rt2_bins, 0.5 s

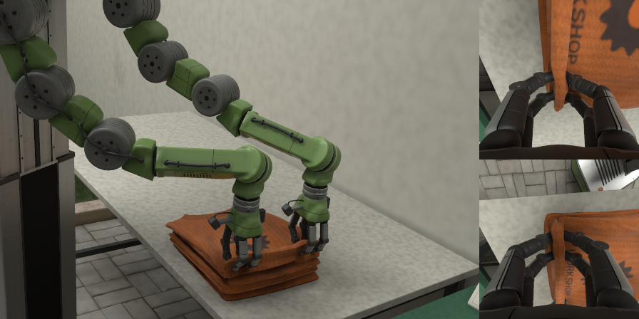R 526 31 88, -4 3 -100, -84 54 5, 3, tips 18 -10 145, 18 9 145, -18 10 145, -18 -10 145. L 632 196 89, -4 3 -100, -84 54 4, 4, tips 19 10 145, 18 -10 145, -18 -10 145, -18 10 145. Base. Camera 1006 -1056 775, -39 85 -34, 89 44 8

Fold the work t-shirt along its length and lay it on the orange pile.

0 129 127 127 128 128 128 149 128 82 140 128 183 146 128 182 145 128 74 145 129 127 127 128 128 128 151 128 174 139 128 73 145 128 73 145 128 184 146 128 128 128
